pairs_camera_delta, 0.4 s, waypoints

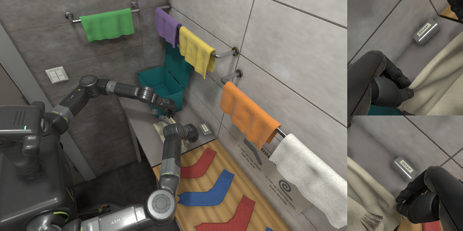R 70 115 1040, 1 57 82, 75 -54 37, 0, tips 16 40 124, 22 52 126, 4 50 125, -13 47 121, -28 49 109. L -15 4 1136, 9 62 78, -97 24 -9, 0, tips 15 -38 125, 19 -50 125, 5 -49 127, -13 -47 121, -27 -49 109. Base. Camera 1755, 0 -69 -73

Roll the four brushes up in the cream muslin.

R: position x=-31 y=+7 z=-15 rotation rx=+2.1 ry=+2.1 rz=-1.3 thumb thumb_x=+0 thumb_y=+8 thumb_z=-3 index index_x=-1 index_y=-8 index_z=-3 middle middle_x=+0 middle_y=-2 middle_z=-1 ring ring_x=+0 ring_y=+0 ring_z=+0 little little_x=+0 little_y=+0 little_z=+0 | L: position x=-37 y=+9 z=-18 rotation rx=+0.5 ry=+2.4 rz=-2.0 thumb thumb_x=+3 thumb_y=-24 thumb_z=-9 index index_x=+0 index_y=+14 index_z=-6 middle middle_x=-1 middle_y=+7 middle_z=-4 ring ring_x=+0 ring_y=-1 ring_z=+1 little little_x=+0 little_y=+0 little_z=+0
